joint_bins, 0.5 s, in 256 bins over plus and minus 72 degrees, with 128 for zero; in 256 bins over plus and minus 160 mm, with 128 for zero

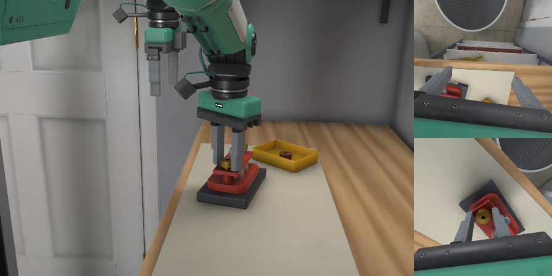R joints 85 18 -114 104 -102 66 -149, 484 -15 85, 0 0 -100, -85 53 0, 34. L joints 113 29 -135 144 73 -55 112, 313 151 181, 0 0 -100, 0 100 0, 110. Torso joints 726. Camera 621 -777 382, -21 93 -31, 97 23 1

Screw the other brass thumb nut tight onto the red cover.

128 128 128 128 128 128 127 0 128 128 128 128 128 128 128 255 128
